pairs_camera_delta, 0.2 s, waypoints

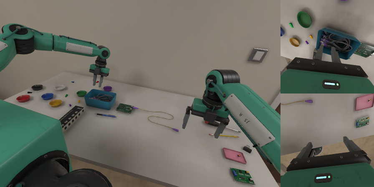R 233 141 522, -10 86 50, 95 24 -22, 110. L -280 -59 875, -27 90 34, 96 28 1, 28. Base. Camera 1346, 10 -86 -50

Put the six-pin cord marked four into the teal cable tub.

R: position x=+0 y=+0 z=+0 | L: position x=+11 y=-38 z=-25 rotation rx=+3.5 ry=+3.5 rz=-2.9 | base forward=+0 left=+0 turn_left=+0.0
